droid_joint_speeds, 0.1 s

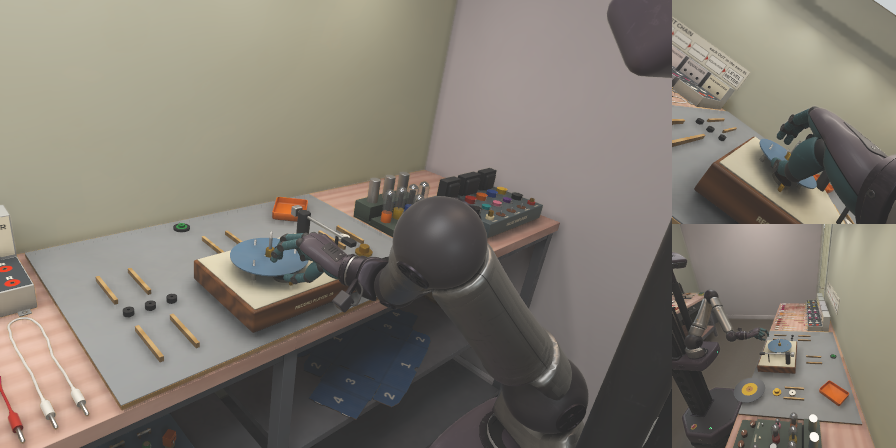R joints -69 42 -75 133 -17 -66 48, 555 106 145, 74 21 -64, 61 18 77, 29, tips 15 24 124, 24 69 125, 6 69 125, -10 40 66, -22 39 60. Torso joints 596. Base. Camera -126 645 637, 65 -64 -41, -66 -74 11

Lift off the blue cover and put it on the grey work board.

[1.24, 0.67, 0.69, -0.02, 0.59, -1.66, 0.04, 0.70, 0.000, 0.000, 0.000, 0.000, 0.000, 0.000, 0.000, 0.000, 0.000, 0.000, 0.000, 0.000, 0.000, 0.000, 0.000, 0.004, 0.000, 0.000, 0.00]
